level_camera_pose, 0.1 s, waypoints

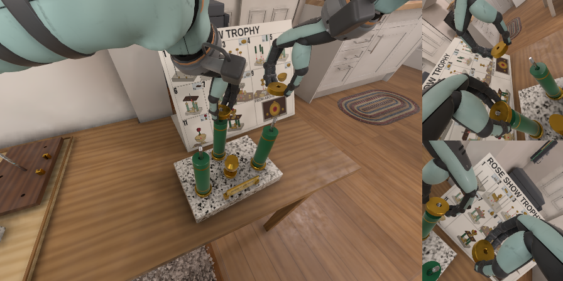R 129 148 283, -1 100 2, -45 -3 89, 28, tips 12 14 105, 20 55 106, 5 54 106. L 24 183 255, 3 100 1, -55 2 -83, 30, tips 12 -12 105, 20 -54 106, 5 -55 105. Base. Head 0 21. Camera 368, 0 74 67, 100 0 0
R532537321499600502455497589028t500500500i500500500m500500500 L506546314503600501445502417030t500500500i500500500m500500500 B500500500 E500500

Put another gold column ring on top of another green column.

R532537321499600503455497589015t502517497i499490497m500493498 L506548314503600502445503417015t501488499i499505499m500506498 E503502
